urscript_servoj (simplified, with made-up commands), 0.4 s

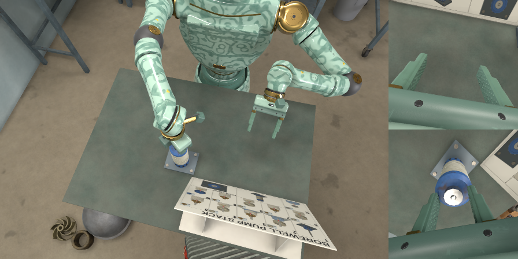R joints 127 -4 -118 35 -90 113 -146, 653 -51 1001, -1 0 -100, 60 80 -1, 44. L joints 65 56 -47 143 78 -113 -80, 509 219 928, 71 -6 -70, -8 -100 1, 78. Torso joints 202. Base. Camera 926 101 1821, -38 -12 -92, -24 97 -3
right: servoj([2.2107, -0.0724, -2.0668, 0.6100, -1.5770, 1.9759, -2.5464])
right: rq_move(154)
left: servoj([1.1425, 0.9815, -0.8289, 2.4887, 1.3528, -1.9764, -1.3917])
left: rq_move(74)
set_torso([0.202])
set_base([0.000, 0.000, 0.0000])

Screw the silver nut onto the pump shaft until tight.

right: servoj([2.2121, -0.0671, -2.0652, 0.6184, -1.5765, 1.9729, -2.5436])
right: rq_move(236)
left: servoj([1.1434, 0.9807, -0.8297, 2.4894, 1.3538, -1.9786, -1.3898])
